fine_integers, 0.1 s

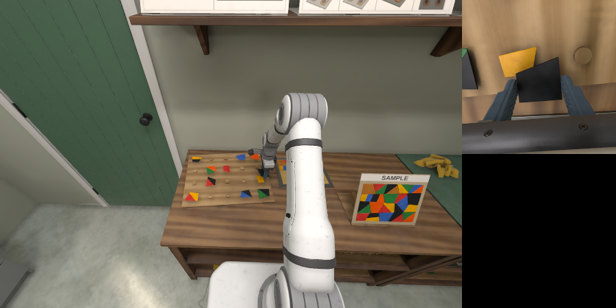R 633 -8 831, 2 1 -100, 100 8 2, 54. Base. Camera 6 152 1568, 72 2 -70, 3 -100 0
63277,-842,83114,21205,23083,330,5430,0,0,0

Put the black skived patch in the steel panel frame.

64684,-6887,83185,21220,22901,323,5045,5,-1,1
